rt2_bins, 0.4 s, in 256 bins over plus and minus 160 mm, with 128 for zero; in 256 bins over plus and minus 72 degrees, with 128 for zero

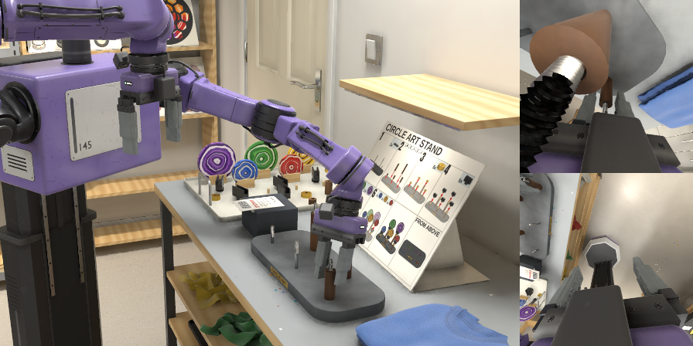R 404 -130 359, 0 0 -100, 0 -100 0, 94. L 638 100 77, -1 -27 -96, 100 -3 0, 36. Base. Camera 1250 -943 665, -57 76 -30, 80 60 0

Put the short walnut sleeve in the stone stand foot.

0 128 128 128 128 128 128 0 125 130 161 128 128 128 158 128 128 128
